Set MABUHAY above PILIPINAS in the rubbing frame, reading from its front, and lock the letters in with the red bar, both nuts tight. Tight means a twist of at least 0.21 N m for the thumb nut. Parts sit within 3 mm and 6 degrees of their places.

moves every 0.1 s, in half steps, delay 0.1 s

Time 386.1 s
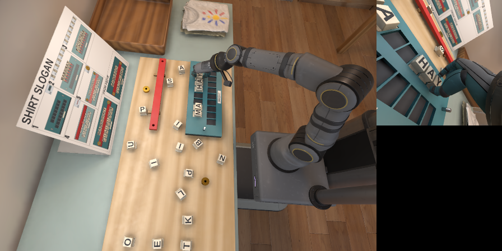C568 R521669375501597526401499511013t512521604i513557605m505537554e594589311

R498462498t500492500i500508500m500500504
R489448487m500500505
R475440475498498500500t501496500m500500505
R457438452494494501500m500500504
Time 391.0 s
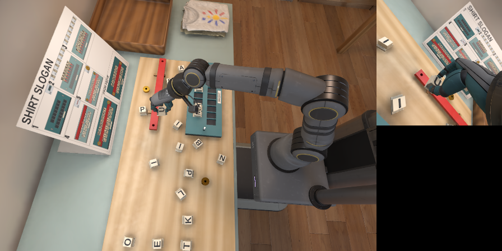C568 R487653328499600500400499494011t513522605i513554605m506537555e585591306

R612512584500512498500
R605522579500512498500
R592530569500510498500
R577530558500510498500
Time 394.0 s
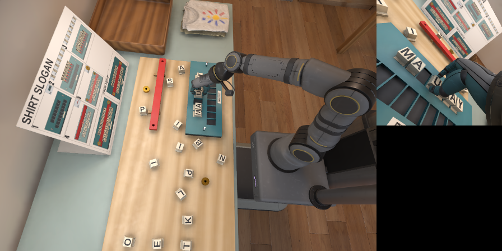C568 R520669354501600501400501507011t513522605i513554605m506537555e597587307

R498500502
Ri500494499
Rt500503499i500498499
R500502500t500499500i500501500
hold
Rt500498500i500502500
R498498500t500497500i500502500
R498494500t500495500i500505500
R498480500t500492500i500511500m500500504
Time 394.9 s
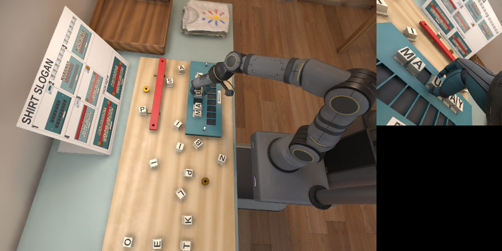C568 R520669354501600501400501507017t513518605i513557605m506537555e597587307

R500466500t500494500i500509500m500500505
R499450488500494500500m500500505
R499440472500488500500t500499500m500500504
R496444446500476500500
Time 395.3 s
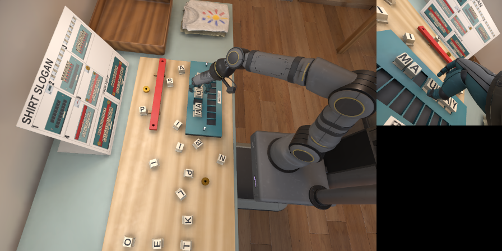C568 R519661351501600501400501504026t513512605i513566605m506537560e600586305

R498456422500466500500m500500502
R495474394498454500500
R494488374498446500500
R493500362498440500500
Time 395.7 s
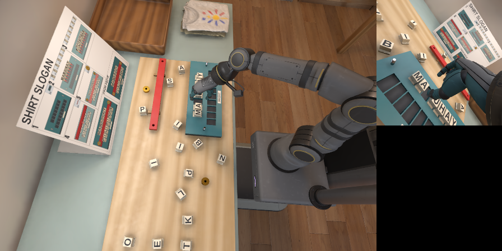C568 R519655334501600501402501479027t513512605i513566605m506537562e605585300

R493508358498438500500
R494516368498442500500
R495524384498450500500
R497528412498462500500
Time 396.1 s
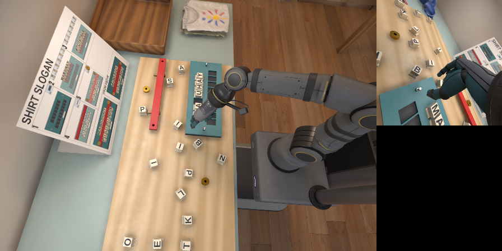C568 R519657310500600501416501446027t513512605i513566605m506537562e607585298

R497532436498472500500
R496534464498484500500
R498538484498492500500
R500530498
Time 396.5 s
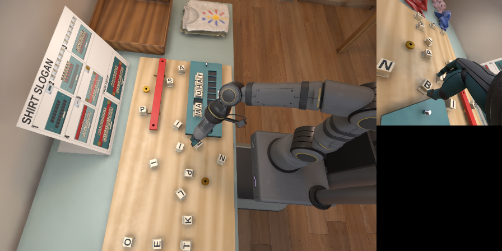C568 R518664302500600500424500435027t513512605i513566605m506537562e604585298

R500516502
hold
hold
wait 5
R498516502t500505500i500495500
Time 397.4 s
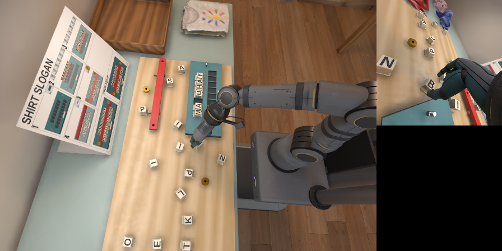C568 R519666302500600500424500435027t513512605i513566605m506537562e603585299

R498530502
R498536502t500505500i500495500
R500526500t500505500i500495500
R500514500t500504500i500495500
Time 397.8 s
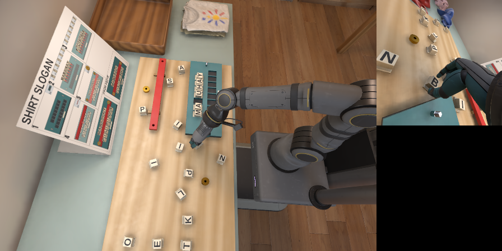C568 R518671302500600500424500435018t513518605i513561605m506537562e601586300

Rt500505500i500495500
Rt500505500i500495500
Rt500505500i500495500
Rt500501500i500498500
Rt500504499i501495499
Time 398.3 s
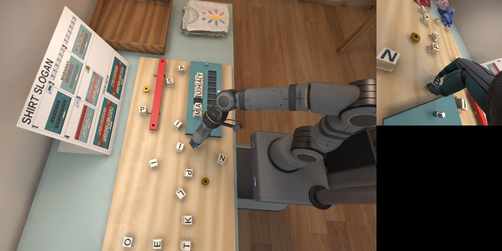C568 R518672302500600500424500435012t513522605i512556606m506537562e601586300

R498494500t500507498i501493498m500500497
R498486500
R498470500t500509498i501492498
R500454504500502500500m500500497
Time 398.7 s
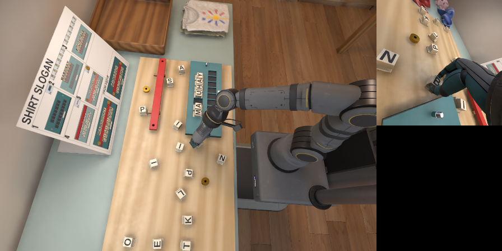C568 R518669302500600500424500435011t513523605i513555605m506537559e602586299

R500442518500508500500
R502436540500518500500t501508498i501492498m500500497
R502440570500534500500
R503450598500548498500m500500498
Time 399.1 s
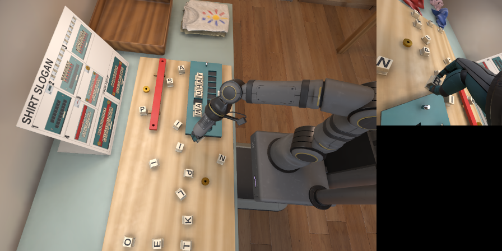C568 R519659308500600500418500443010t513523605i513555605m506537556e607585298

R504472628500564498500
R506494646500574500500
R506514644500572500500
R504526628500564500500
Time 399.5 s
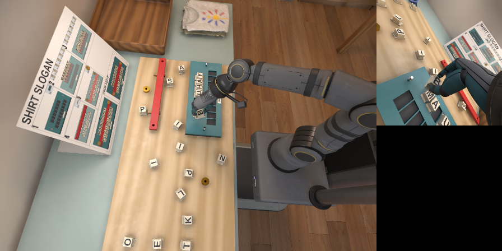C568 R519656332500600499402500482010t513523605i513555605m506537555e606585299

R503530598500548500500
R502530570502534500500
R502520538502520500500
R500512516
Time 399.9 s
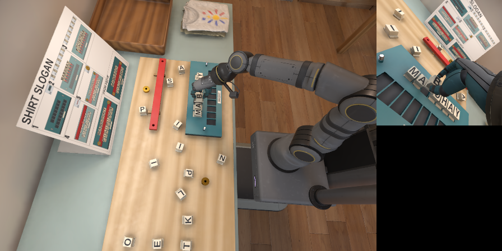C568 R519661346500600499400500506010t513523605i513555605m506537555e602586303

hold
hold
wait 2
R500504500502500502500
R502508500
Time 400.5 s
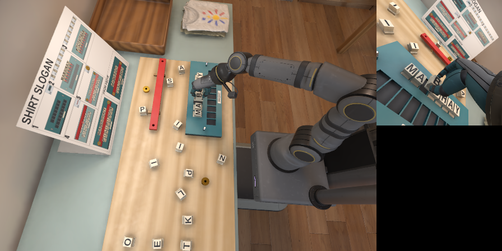C568 R519661347500600500400500507010t513523605i513555605m506537555e602586303

R502510500
R500512500
R498514500
R498514500
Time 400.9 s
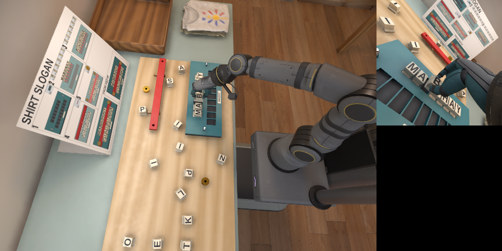C568 R519663347499600501400499507010t513523605i513555605m506537555e602586303

R500514500
R500514500
R500514500
R498514500
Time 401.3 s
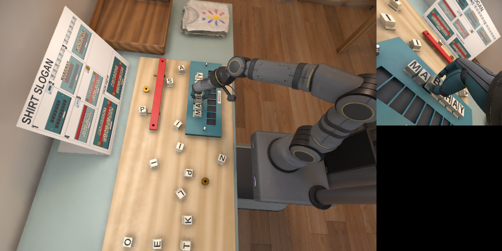C568 R519666346499600501400499507010t513523605i513555605m506537555e601586303

R498514500
R500514500
hold
R500504502
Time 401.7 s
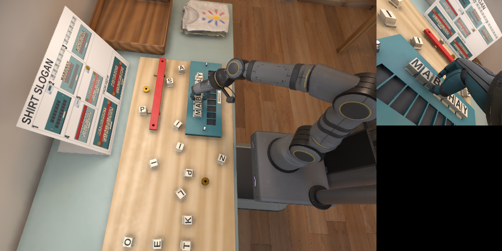C568 R519668346499600501400499507010t513523605i513555605m506537555e601586304

hold
hold
hold
R498502500t501505499i501495499
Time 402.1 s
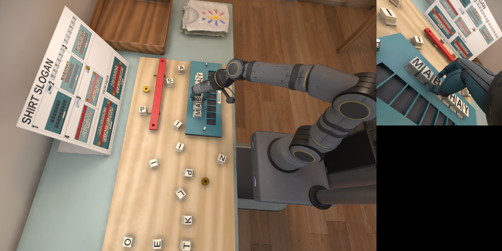C568 R519669347499600501400499507010t513523605i513555605m506537555e600586304

Rt500501500i500499500
Rt500499500i500501500
Rt500499500i500502500
R500498500t500498500i500502500
R500492500t500498500i500503500
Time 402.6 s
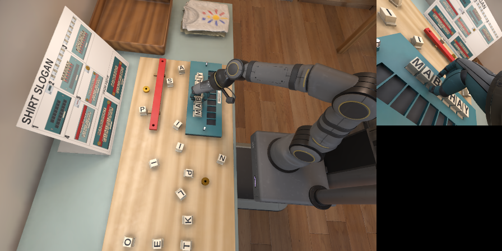C568 R519669346499600501400499507013t513521605i513557606m506537555e600586304

R500476500t500494500i500507500m500500502
R498462500500502502500t500492500i500509500m500500504
R494448497498512502500i500507500m500500505
R485442492496524500500m499500505
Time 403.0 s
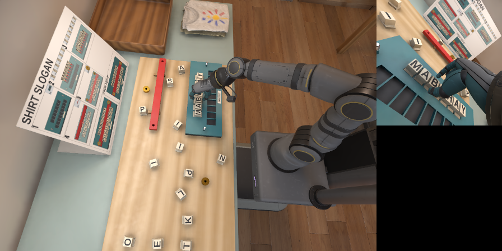C568 R519664346499600501400499508023t513515605i513564606m506537558e603586302

R469446489492544501500
R453462489490560501500
R433484491488574503500m500500501
R417504493488580505500
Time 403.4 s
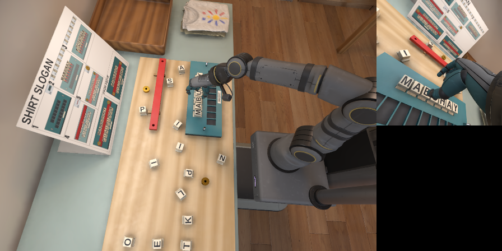C568 R514656344498600496406500535026t513513605i513566606m505537562e603586301

R395516493487586509500
R370522492489590511500e386532502
R354526488491590513500
R343528479495586513500
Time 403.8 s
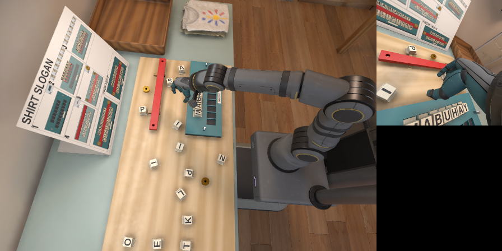C568 R494658342491599491437501578027t513512605i513566606m505537562e584591302

R350530470497576512500
R376532467499560510500
R412530471501540508500
R452520483500522504500
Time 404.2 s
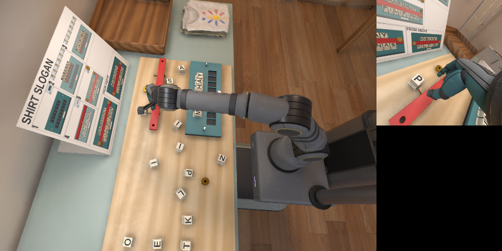C568 R471663338482598494473501596027t513512605i513566606m505537562e565604298

R481510494
hold
hold
hold
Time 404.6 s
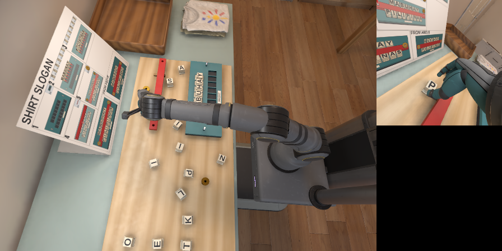C568 R465665335480598496482500598027t513512605i513566606m505537562e558611297

hold
R500516502t500501500i500499500
R500532502t500505500i500495500
R500538502
R500528502t500505500i500494500
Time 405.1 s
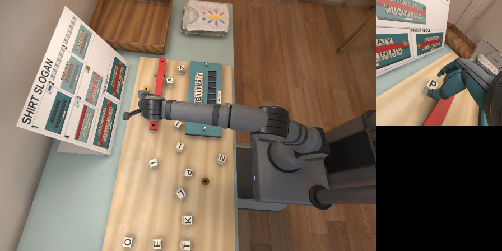C568 R465669335480598496482500598023t513514605i513564606m505537562e558612297

R502516502t500505500i500493500
Rt500505500i500494500
Rt500505500i500493500
Rt500505500i500493500
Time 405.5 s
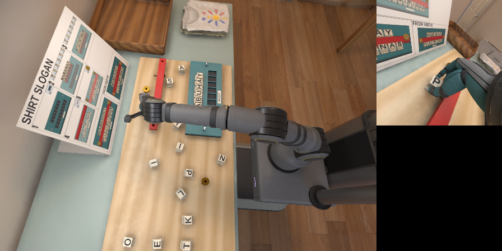C568 R465672336480598496482500598015t513519605i513558606m505537562e558612297

Rt499505500i500493500
R500498500t500504499i501495498
R500494500t500508498i501492497m500500498
R500486500m500500497
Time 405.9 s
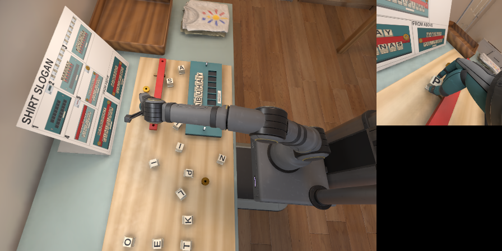C568 R465672336480598496482500598012t513521605i513554606m505537562e558612297

R500468502t501511498i501491498
R500452502500498502500t501510498m500500497
R507440505500490502500
R515436508500480500500
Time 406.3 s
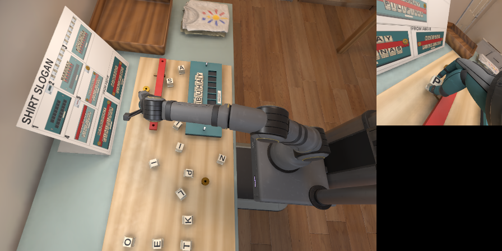C568 R465666336479598496481500598011t513522605i513554606m505537559e559610297

R530436513500466500500m500500497
R546440515500452500500
R574458514498436500500
R600478509498424500500m500501498
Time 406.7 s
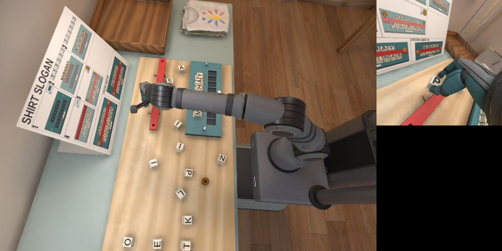C568 R471655338481598492460500592011t513522605i513554606m505537556e571598301

R624494497500416500500
R641500483500416500500
R656506469500418500500
R662514458500420498500
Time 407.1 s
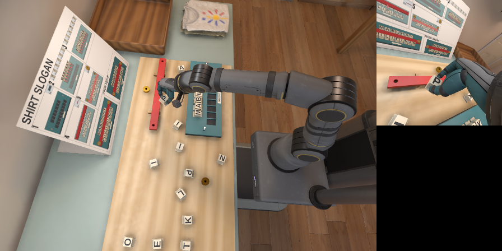C568 R493654337487598483420500561011t513522605i513554606m505538554e596587303

R659522449500426498500
R649526444498434498500
R621528449498446500500
R592530458496460498500
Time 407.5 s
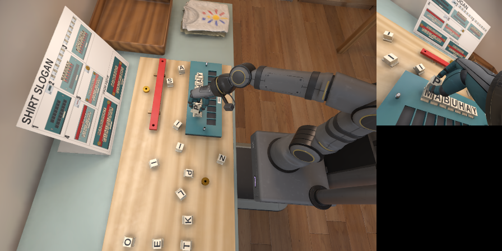C568 R522658328495598481402499521011t513522605i513554606m505538554e613585294

R554522474498476498500
R525512487
R506504497498496498500
hold
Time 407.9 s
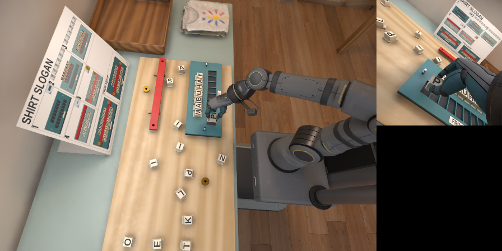C568 R532661324498598480400499507011t513522605i513554606m505538554e617585292

R498500500
hold
R498502500
R498508500500502500500
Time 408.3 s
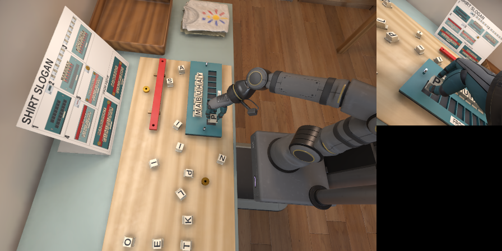C568 R532661324498598479400500507011t513522605i513554606m505538554e616585292

R498512500
R498514500
R498514500
R498512502
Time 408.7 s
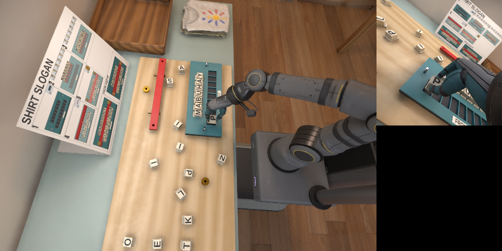C568 R532664324498598479400500507011t513522605i513554606m505538554e616585293

R500512502
R500514500
R500514500
R498514500
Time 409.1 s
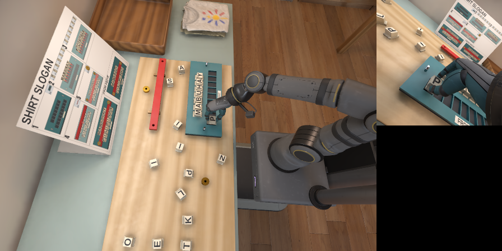C568 R532666324498598479400500507011t513522605i513554606m505538554e615585294

R498514502
R498514500
R500510500
R500506500
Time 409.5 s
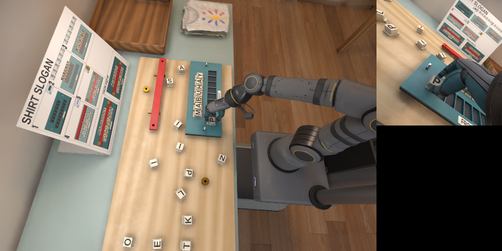C568 R532669324498598479400500507011t513522605i513554606m505538554e614585295

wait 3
R498502502t500505499i501494499
Rt500501500i500499500
Rt500499500i500501500
Rt500498500i500502500
R500498500t500498500i500502500
R500492500t500497500i500503500
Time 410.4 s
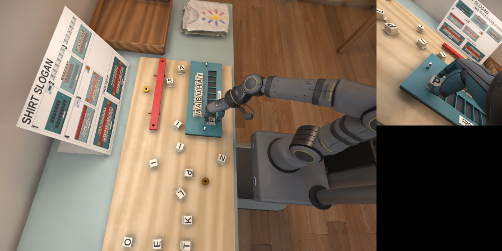C568 R532669324498598479400500507014t513520605i513555606m505538554e613585295

R500476500t500493499i500508499m500499502
R498462500t500491499i500510499m500499504
R491448495502496500500t500495499m500500505
R481442488504494500500t500498500i500504500m500500505
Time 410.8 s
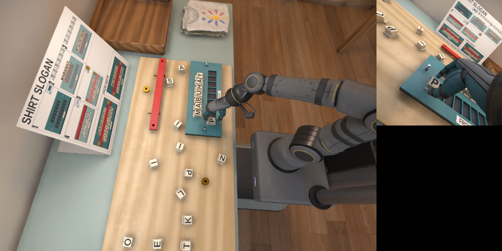C568 R532666324498598479400500507023t513515605i513562606m505537556e615585294

R465444476506490499500m500500504
R448456463508486499500
R428474451510482499500m500500502
R409492441512478501500
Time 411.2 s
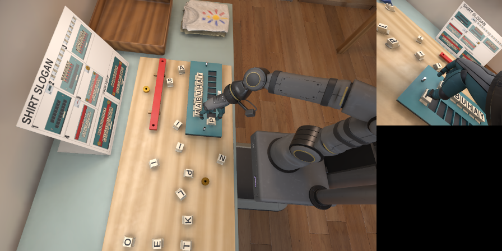C568 R525655319500599483400500501027t513512604i513566606m505537561e615585293

R394510433512476501500
R383522424512476503500
R372528411512476503500
R365530402512476503500
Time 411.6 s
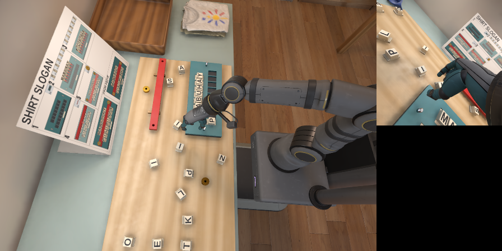C568 R509656309502600490401501488027t513512604i513566606m505537562e605585297

R370530399510478503500
R383532404509482505500
R409532421507486505500
R435530441504490504500
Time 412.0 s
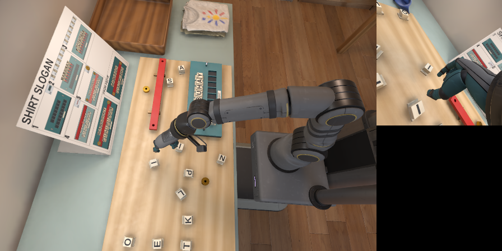C568 R485662289501600498404501473027t513512605i513566606m505537562e581592301

R464520468502494504500
hold
hold
R500500500500500500500
